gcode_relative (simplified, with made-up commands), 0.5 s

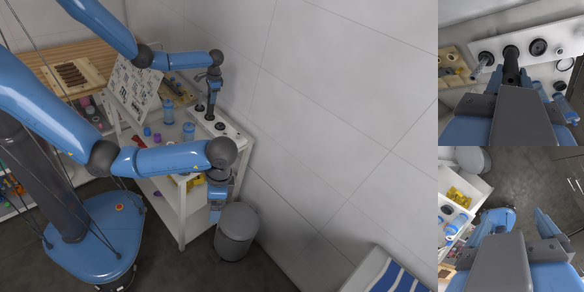R 592 -300 269, 0 0 -100, 0 -100 0, 94. L 608 371 156, 0 0 -100, 25 -97 0, 36. Base. Camera 523 -698 931, 10 69 -72, 99 -4 11

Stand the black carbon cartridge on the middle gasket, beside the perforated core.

T2 G91 G1 X0.3 Y1.0 Z-10.3 A0.0 B0.0 C0.0 S24.0
